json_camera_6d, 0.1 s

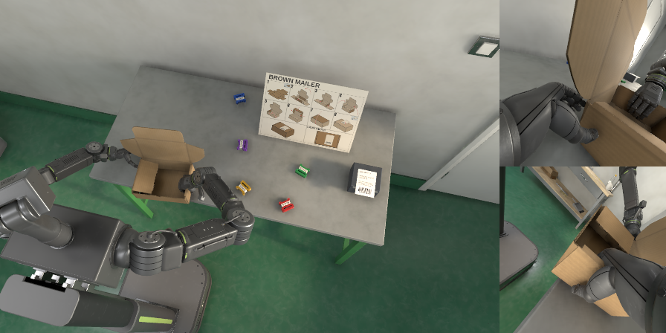R -261 107 1538, 3 42 91, -99 -13 10, 5, tips 14 28 104, 18 44 103, 3 46 103, -10 47 102, -23 47 91. L -464 -19 1559, 73 65 19, -60 75 -27, 43, tips 13 -11 104, 17 -66 105, 3 -67 105, -11 -67 102, -23 -68 92. Base. Camera 2237, -3 -41 -91
{"right": {"position": [-0.261, 0.107, 1.538], "rotation": [-0.161, 0.899, -0.406, -0.986, -0.133, 0.097], "gripper": 0.005, "thumb": [0.014, 0.028, 0.104], "index": [0.018, 0.044, 0.103], "middle": [0.003, 0.046, 0.103], "ring": [-0.010, 0.047, 0.102], "little": [-0.023, 0.047, 0.091]}, "left": {"position": [-0.464, -0.019, 1.559], "rotation": [0.320, -0.083, -0.944, -0.602, 0.751, -0.270], "gripper": 0.043, "thumb": [0.013, -0.011, 0.104], "index": [0.017, -0.066, 0.105], "middle": [0.003, -0.067, 0.105], "ring": [-0.011, -0.067, 0.102], "little": [-0.023, -0.068, 0.092]}, "base": [0.000, 0.000, 0.000]}

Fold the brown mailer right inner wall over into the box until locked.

{"right": {"position": [-0.262, 0.105, 1.537], "rotation": [-0.163, 0.901, -0.401, -0.986, -0.137, 0.093], "gripper": 0.000, "thumb": [0.015, 0.052, 0.094], "index": [0.017, 0.035, 0.099], "middle": [0.003, 0.045, 0.103], "ring": [-0.010, 0.043, 0.100], "little": [-0.022, 0.046, 0.091]}, "left": {"position": [-0.463, -0.019, 1.559], "rotation": [0.321, -0.083, -0.944, -0.601, 0.752, -0.271], "gripper": 0.041, "thumb": [0.014, -0.013, 0.104], "index": [0.017, -0.067, 0.105], "middle": [0.003, -0.067, 0.105], "ring": [-0.011, -0.067, 0.102], "little": [-0.023, -0.069, 0.091]}, "base": [0.000, 0.000, 0.000]}
